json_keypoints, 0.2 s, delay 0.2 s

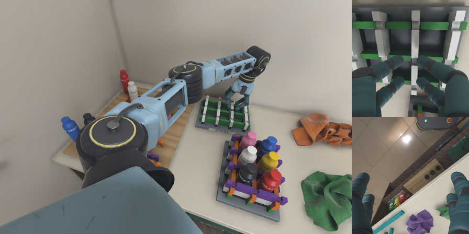R 379 -285 1163, 0 0 -100, 0 100 0, 112, tips 19 -66 131, 19 66 131, -19 66 131, -19 -66 131. L 583 437 983, -8 8 -99, 73 -68 -11, 18, tips 19 17 131, 19 -17 131, -19 -17 131, -19 17 131. Base. Head 62 45. Camera 93 72 1453, 33 62 -71, 88 -47 0
{"right": {"points": [379.3, -285.6, 1282.9, 379.0, -351.3, 1162.8, 379.2, -219.6, 1163.0], "thumb": [18.6, -65.8, 131.2], "index": [18.6, 65.7, 131.2], "middle": [-18.6, 65.7, 131.2], "ring": [-18.6, -65.7, 131.2]}, "left": {"points": [592.6, 427.5, 1101.8, 597.1, 424.2, 980.4, 569.8, 449.8, 984.6], "thumb": [18.6, 16.7, 130.8], "index": [18.6, -17.2, 130.9], "middle": [-18.6, -17.1, 130.6], "ring": [-18.6, 17.3, 130.5]}, "base": [0.0, 0.0, 0.000], "head": [1.081, 0.785]}

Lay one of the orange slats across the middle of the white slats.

{"right": {"points": [379.1, -285.7, 1282.9, 378.8, -351.3, 1162.8, 379.0, -219.6, 1163.0]}, "left": {"points": [553.4, 438.5, 1157.4, 557.5, 436.6, 1035.9, 526.1, 459.3, 1040.7], "thumb": [18.3, 17.0, 130.9], "index": [18.6, -17.8, 131.3], "middle": [-18.6, -16.6, 130.5], "ring": [-18.6, 18.0, 131.5]}}
